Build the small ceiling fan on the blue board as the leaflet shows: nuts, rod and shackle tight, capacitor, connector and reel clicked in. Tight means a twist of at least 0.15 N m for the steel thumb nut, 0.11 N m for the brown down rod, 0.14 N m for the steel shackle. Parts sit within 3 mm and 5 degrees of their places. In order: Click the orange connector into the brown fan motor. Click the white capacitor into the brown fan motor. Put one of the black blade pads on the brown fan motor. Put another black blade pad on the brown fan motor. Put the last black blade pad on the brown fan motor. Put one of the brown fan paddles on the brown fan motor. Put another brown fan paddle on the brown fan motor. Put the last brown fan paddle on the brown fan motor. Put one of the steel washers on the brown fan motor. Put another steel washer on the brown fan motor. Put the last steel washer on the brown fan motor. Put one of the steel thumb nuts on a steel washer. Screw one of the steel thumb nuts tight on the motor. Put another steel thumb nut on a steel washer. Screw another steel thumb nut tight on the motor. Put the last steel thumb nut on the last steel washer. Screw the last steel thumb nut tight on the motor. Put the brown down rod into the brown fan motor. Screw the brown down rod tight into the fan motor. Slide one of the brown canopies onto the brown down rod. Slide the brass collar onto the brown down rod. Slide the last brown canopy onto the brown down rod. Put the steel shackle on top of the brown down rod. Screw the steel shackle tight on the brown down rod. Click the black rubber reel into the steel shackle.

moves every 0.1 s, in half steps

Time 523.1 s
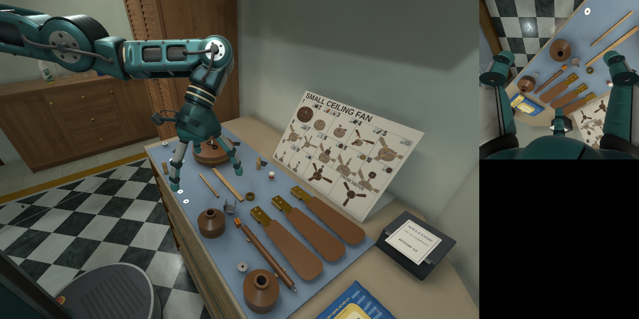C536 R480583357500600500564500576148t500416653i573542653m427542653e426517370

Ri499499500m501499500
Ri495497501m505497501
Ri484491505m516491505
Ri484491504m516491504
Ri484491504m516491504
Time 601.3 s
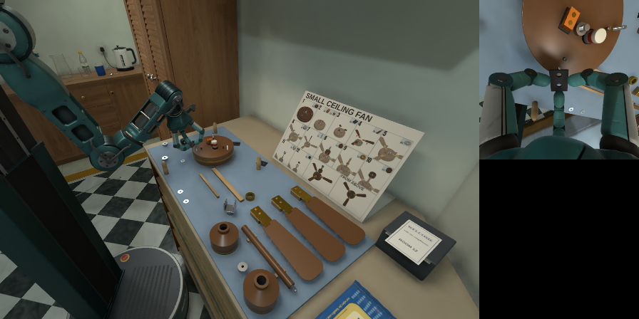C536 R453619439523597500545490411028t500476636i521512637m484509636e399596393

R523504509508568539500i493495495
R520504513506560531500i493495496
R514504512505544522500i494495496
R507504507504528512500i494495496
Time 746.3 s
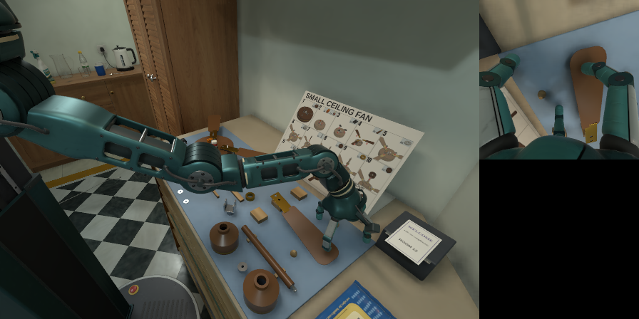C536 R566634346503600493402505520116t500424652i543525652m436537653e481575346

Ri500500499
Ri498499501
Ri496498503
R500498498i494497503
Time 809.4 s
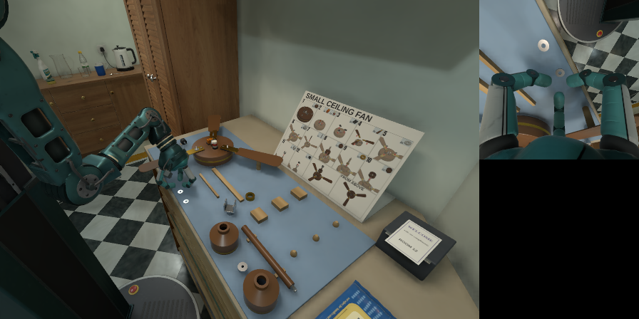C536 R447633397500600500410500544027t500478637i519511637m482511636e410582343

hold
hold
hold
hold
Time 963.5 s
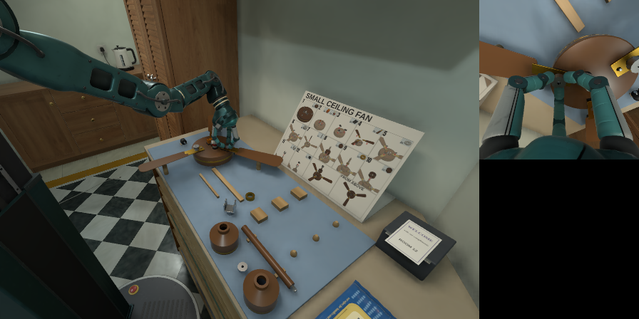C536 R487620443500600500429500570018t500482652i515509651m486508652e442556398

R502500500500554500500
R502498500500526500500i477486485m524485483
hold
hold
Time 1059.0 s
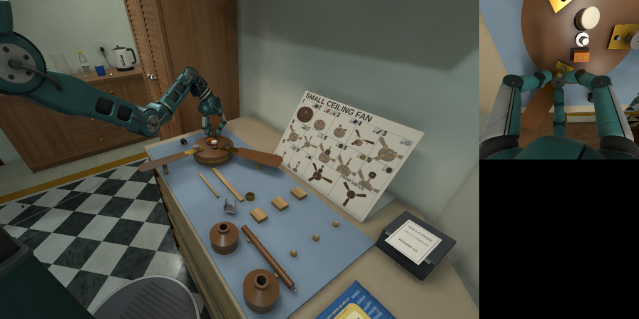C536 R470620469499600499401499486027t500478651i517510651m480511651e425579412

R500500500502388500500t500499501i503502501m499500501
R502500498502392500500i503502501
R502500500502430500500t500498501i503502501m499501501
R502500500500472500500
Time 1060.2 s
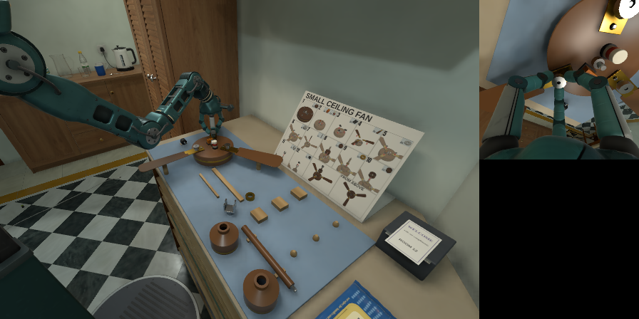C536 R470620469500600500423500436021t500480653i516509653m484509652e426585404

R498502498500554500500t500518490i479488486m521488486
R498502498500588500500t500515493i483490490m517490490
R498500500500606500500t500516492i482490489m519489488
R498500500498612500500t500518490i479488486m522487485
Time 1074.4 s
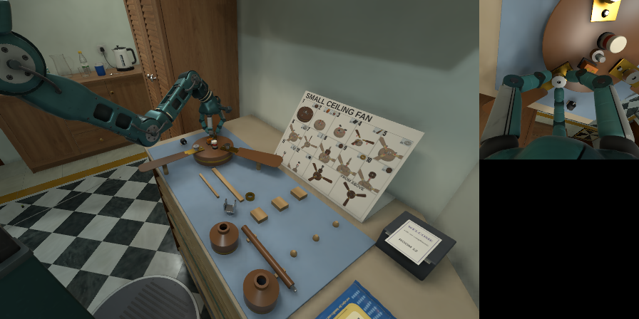C536 R470620470500600500419499441029t500477652i519511651m480511652e425584405

R502498500502470500500i502501501
R500500500500494500500m499501500
hold
Rt500501500i499499500m501499500
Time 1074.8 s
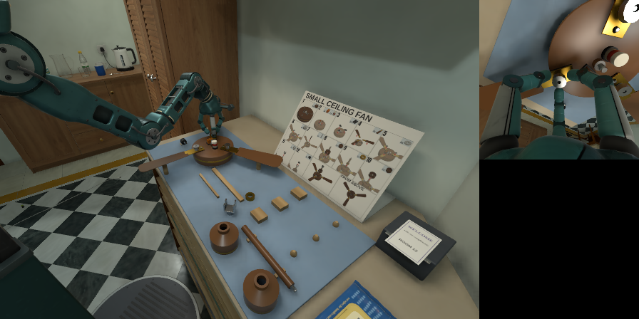C536 R470620470500600500428500431032t500476652i521512652m479512652e426585404

R500500498500502500500t500504500i496497500m504498500
R500500498500504500500
R500500500500506500500t500504500i496497500m504498500
Rt500502500i496498500m504498500
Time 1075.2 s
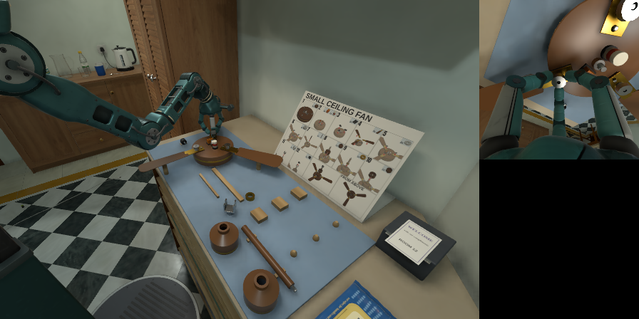C536 R470620469500600500427500432024t500479652i518510653m482510652e426585404

R500500500500508500500t500504498i494496497m506497497
R500502500500514500500t500513493i483490489m516491490
R500502500500546500500t500521488i474485481m525486482
R500502500500584500500t500517492i478487486m520488487
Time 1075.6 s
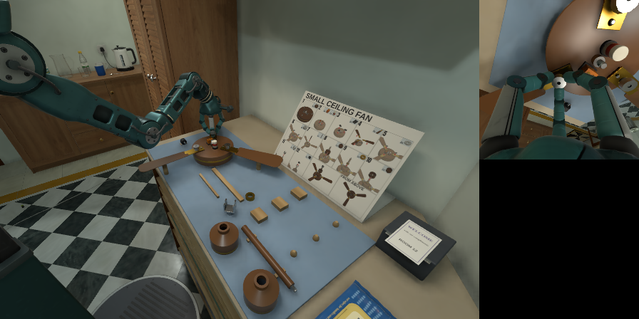C536 R470621469500600500416500445018t500482651i515508651m485508651e425584405

R498500500500606500500t500515492i480488487m519489488
R498500500498610500500t500517491i478487485m522487486
R498500500498610500500t500520489i475485482m524486483
R498500500500610500500t500521489i474485481m525485482
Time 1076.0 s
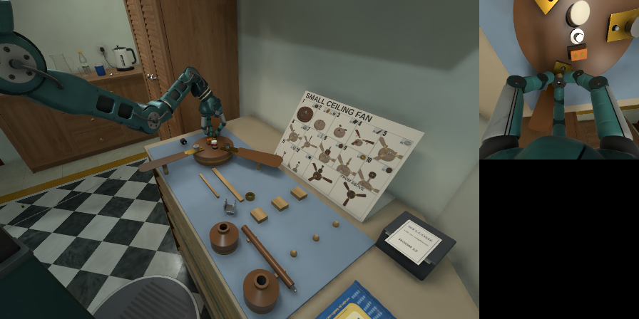C536 R470621469499600500401499512018t500482651i515508651m485508651e426575415

R498500500500602500500
R498500500498592500500
R498500500498576500500
R498500500500544500500
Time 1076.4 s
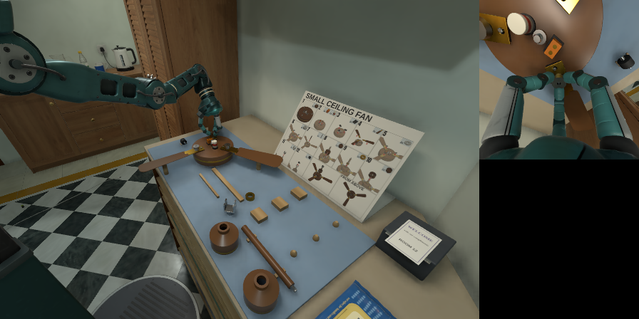C536 R470621469500600500437500578017t500482651i514508651m486508651e431558424

Rt500517491i478487485m521487486
Rt500514493i481489488m518489489
Rt500517491i478487486m521487486
Rt500512495i485491492m515491492
R498498500500498500500t500503499i496498498m504498498
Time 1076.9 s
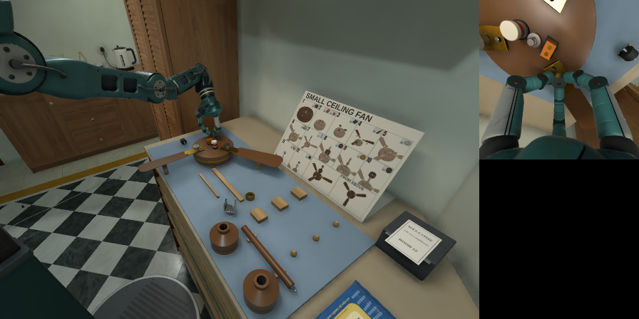C536 R470621469500600500443500582018t500482651i515508651m485509651e431556425

R500498500500494500500t500499500i501500500m499500500
R500498500500490500500t500499500
R500498500500478500500t500498499i501501499m499501499
R498500500500444500500t500498499i501501499m498501499
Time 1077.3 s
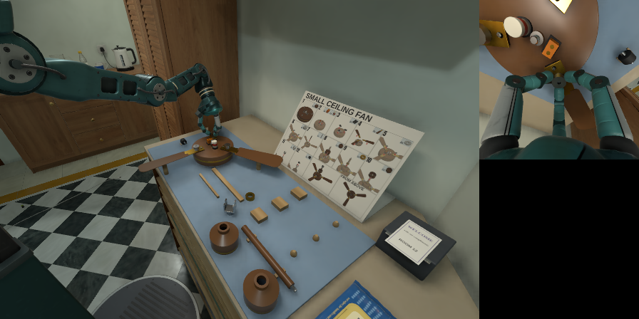C536 R470620470500600500436500576023t500479651i516510652m483510651e430559424

R498500500500412500500i502501500
R500500498500396500500t500499500m499501500
R502500498500390500500i502501501m498501501
R502500498500388500500t500499501i502501500m498501501
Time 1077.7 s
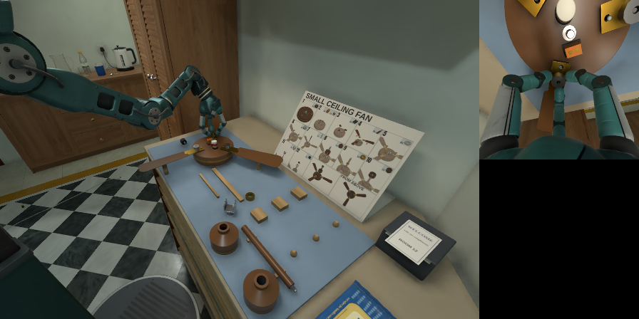C536 R470620470499600500401499515026t500478651i518510651m482511651e425576414

R500500498500388500500i502501500
R500500498502388500500t500499501i502501501m498501501
R502500498502396500500t500498501i502501501m498501501
R502500500502434498500
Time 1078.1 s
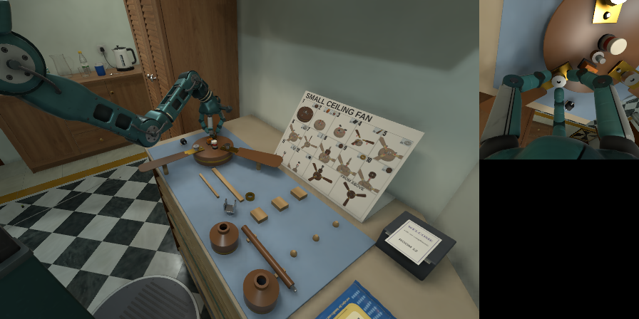C536 R470620469500600500421500439031t500476652i521512652m480512652e426585405

R502500500502476500500i501501500
hold
hold
hold
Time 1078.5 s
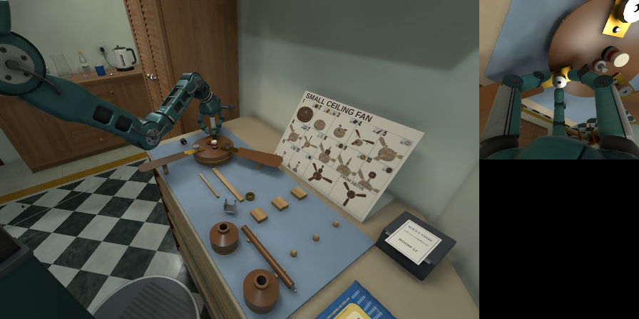C536 R470620470500600501428500431033t500475652i522512652m479512652e426585404

hold
hold
R500502498498500500500
hold
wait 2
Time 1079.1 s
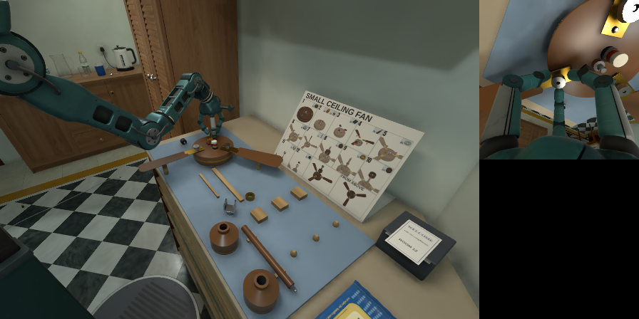C536 R470620469500600500428500431033t500475652i522512652m479512652e426585404

Rt500505500i496498500m504498500
R500498500500504500500
R500500500500506500500t500505500i496498500m504498500
R500500500500506500500t500505500i496498500m504498500
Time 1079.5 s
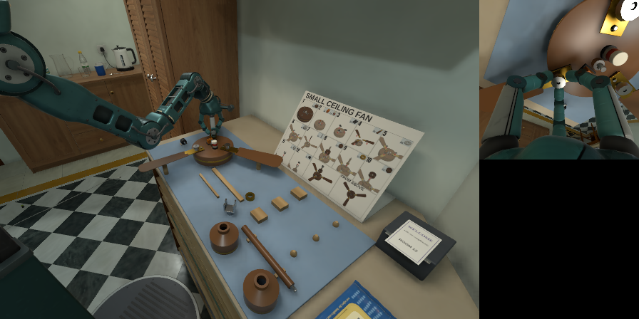C536 R470620469500600500426500433024t500480653i518510652m483510652e426585404

R500500500500508500500t500500499i496498500m504498500
R498502500500518500500t500507497i492495496m508495496
R498502498500554500500t500512494i487493492m514492492
R500502498500590500500t500515493i484491490m516491490
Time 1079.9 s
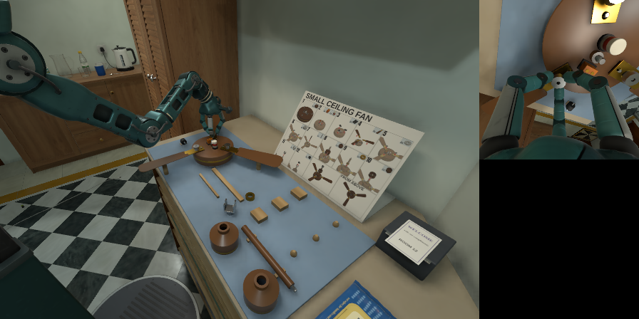C536 R470621469499600500410500456019t500481652i515508651m485509652e425584405

R500502500500608500500t500517491i483490489m519489488
R498500498498610500500t500520490i479488486m522487485
R498500498498610500500t500522488i476486483m525485482
R500500498498610500500t500523487i475485482m526484481
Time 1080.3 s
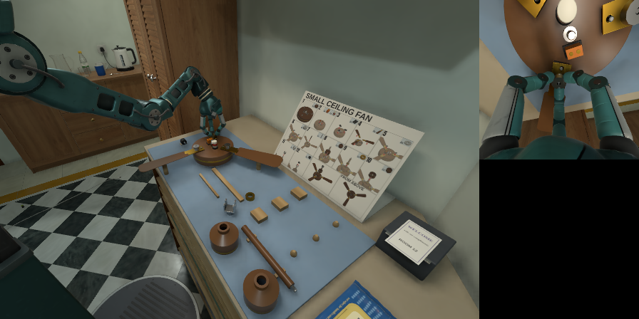C536 R470621469499600501406499535018t500482651i514508651m485508651e426575415

R498500498498600498500
R498500498498590500500t500522488i475485482
R498498498498570500500i475485482
R498498498500536500500
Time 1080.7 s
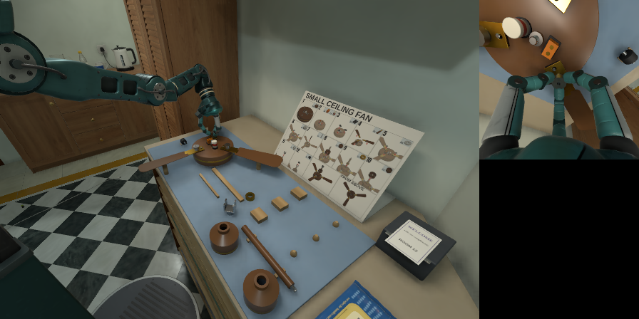C536 R470621469500600500439500579017t500483651i514508651m485508651e431558424

hold
R498498498500500502500
hold
hold
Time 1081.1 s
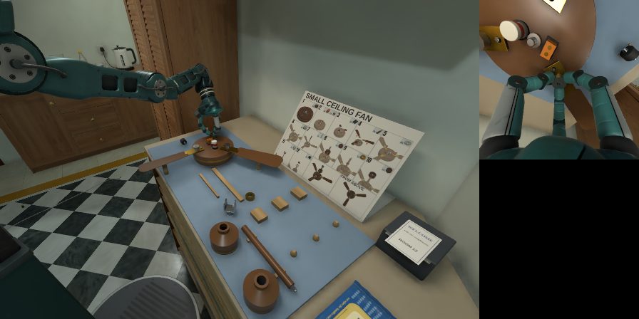C536 R470621469500600500443500582017t500483651i514508651m485508651e431556425

hold
Rt500512494i485491491m515491491
R498498498500494500500t500501499i498499499m502499499
R498498498500490500500t500499500i501500500m499500500
R500498498500480502500t500499500i501501500m499500500
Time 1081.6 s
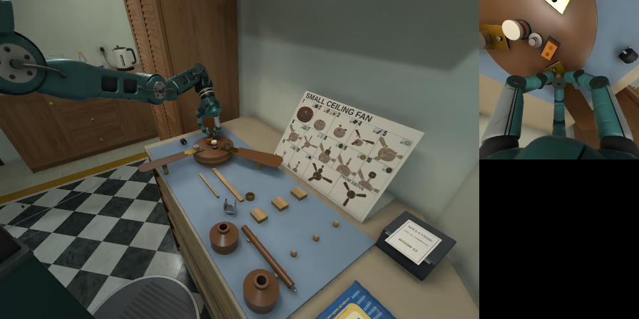C536 R470621469500600499440501580022t500481652i516509651m483510652e431557424

R500498500502446502500t500498500i501501500m500500499
R498500500502412502500t500498500i502501500m499500500
R498500500500394500500t500498500i502501500m499501500
R500498500500388498500m499501500
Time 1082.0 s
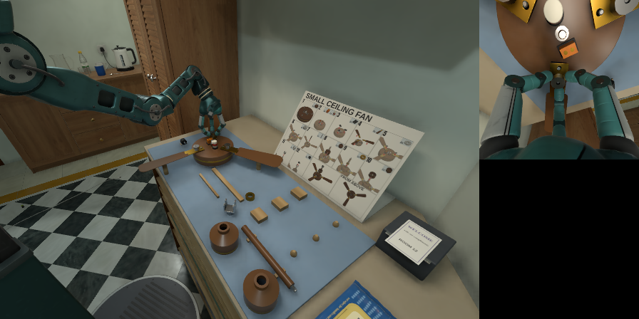C536 R470620469499600499404499527026t500478652i518510651m482511652e426572417

R500500500502386498500t500499500
R502500498502388500500m499501500
R502500498502388500500
R502500498502394500500t500499500i502501500m498501500
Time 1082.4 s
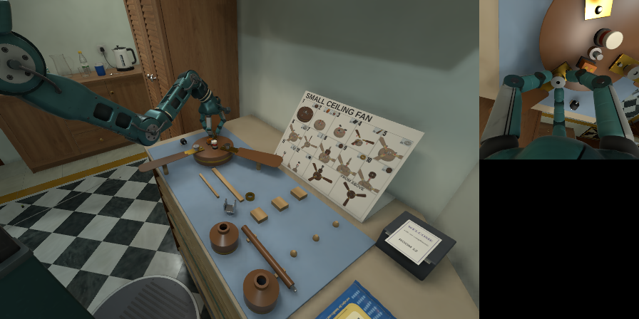C536 R470620469500600500415500448027t500478652i519511652m481511652e425583407

R502500500502430500500t500498501
R502500500500472500500i502501501
R500500500
Ri501501501m499500501
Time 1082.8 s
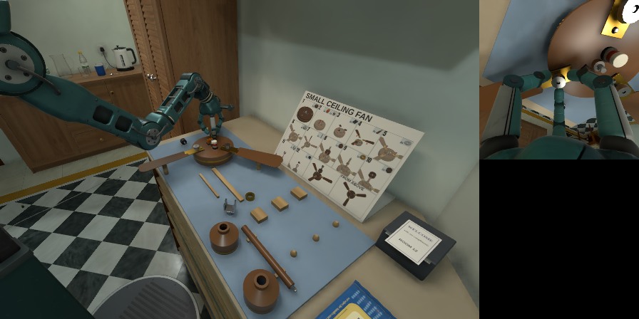C536 R470620469500600500428500431031t500476652i521512652m479512652e426585404

hold
hold
R500500500500502500500t500505500i495497500m504498500
R500500500500504500500m505497500
R500500500500504500500t500505500i495497500m505497500
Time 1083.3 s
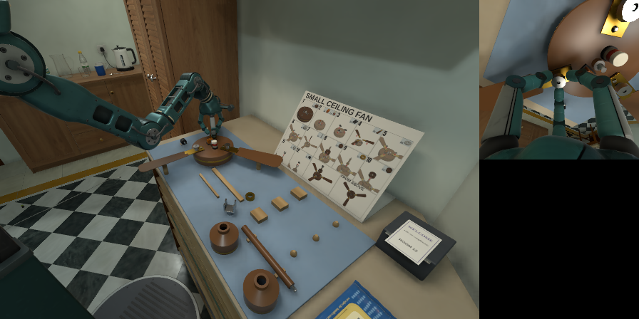C536 R470620469500600500427500432025t500479653i518510653m481511653e426585404

R500500500500506500500t500504500i496498500m505497500
R500502500500510500500t500506497i493496496m507496496
R500502498500518500500t500512494i486492491m514492491
R500502498500552500500t500513493i484491490m515491490
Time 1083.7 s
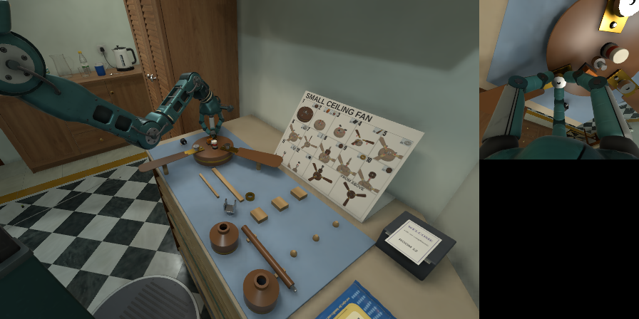C536 R470621469500600500422500438019t500481652i515509652m484509652e426585404

R500502500500590500500
R498500500498608500500t500517491i481489488m520488488
R498500498498612500500t500520489i476486484m524486484
R500500498500612500500t500522487i474485481m526485481
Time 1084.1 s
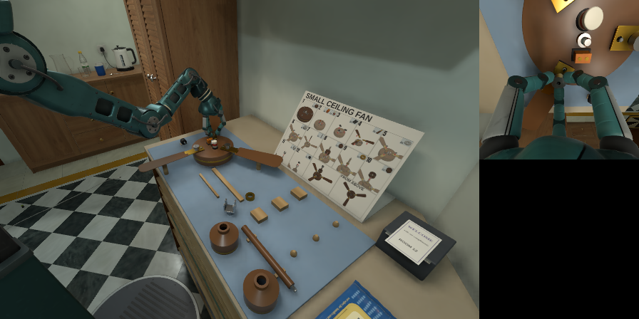C536 R470621469499600500400499506018t500482652i514508651m485509651e425578412

R500500498500608500500
R500500498498600500500
R498500498498592500500
R498500498498570500500
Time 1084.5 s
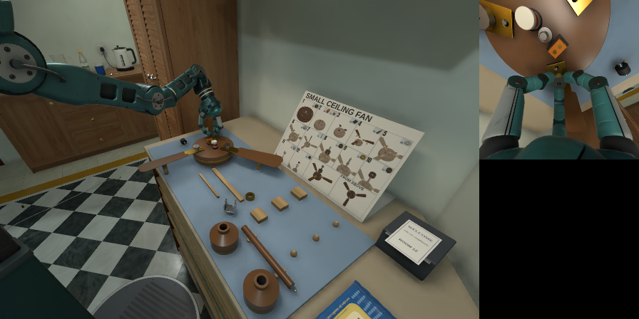C536 R470621469500600500425500566017t500483651i514508651m485509651e429562422

R498498498500536500500
hold
hold
Rt500517491i478487486m522487486
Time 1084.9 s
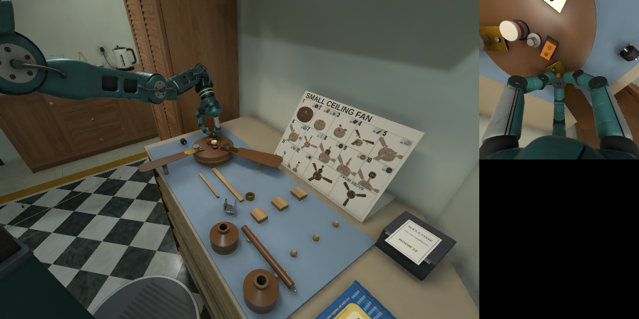C536 R470621469501600500443500582017t500483651i514508651m485509651e431557425

R498498498500494502500t500507497i491495496m509495496
R498498498500490502500t500499500i501500500m499500500
R498498498500480500500t500499500
R498498498500446500500t500499499i501501499m499500499
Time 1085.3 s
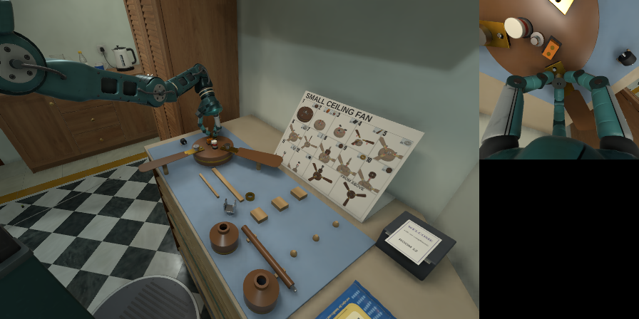C536 R470620469500600500434500575022t500481652i516509652m482510652e430559424

R498500500502410502500t500498499i501501499m500500499
R500500500502394500500t500497500i502501500m499501500
R500500500500390500500t500498500m499501500
R500500500500388500500
